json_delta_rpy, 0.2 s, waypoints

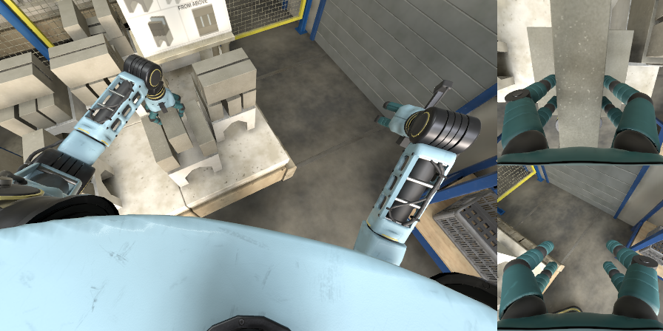R 520 -310 513, 68 -21 -70, -30 -96 1, 73, tips 18 -45 131, 19 45 131, -19 45 131, -19 -45 131. L 515 390 361, 16 12 -98, 62 -79 0, 58, tips 18 37 130, 19 -38 131, -19 -38 131, -19 36 131. Base. Head 12 66. Camera 117 17 960, 39 8 -92, 20 -98 0

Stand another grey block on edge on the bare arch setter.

{"right": {"position": {"x": -1.8, "y": -1.6, "z": 0.5}, "rotation": {"roll": 0.2, "pitch": 0.2, "yaw": 0.3}, "thumb": {"thumb_x": 0.0, "thumb_y": -0.3, "thumb_z": 0.0}, "index": {"index_x": 0.0, "index_y": 0.8, "index_z": 0.0}, "middle": {"middle_x": 0.0, "middle_y": 0.9, "middle_z": -0.1}, "ring": {"ring_x": 0.0, "ring_y": -0.2, "ring_z": 0.0}}, "left": {"position": {"x": -2.3, "y": -1.6, "z": -26.2}, "rotation": {"roll": 0.1, "pitch": -0.5, "yaw": -4.3}, "grip": 0.39, "thumb": {"thumb_x": 0.2, "thumb_y": -26.1, "thumb_z": -6.4}, "index": {"index_x": 0.0, "index_y": 39.8, "index_z": -12.9}, "middle": {"middle_x": 0.0, "middle_y": 40.5, "middle_z": -13.1}, "ring": {"ring_x": 0.0, "ring_y": -39.2, "ring_z": -13.2}}, "base": {"forward": 0.2, "left": -0.4, "turn_left": 0.0}, "head": {"pan": -0.3, "tilt": -0.6}}
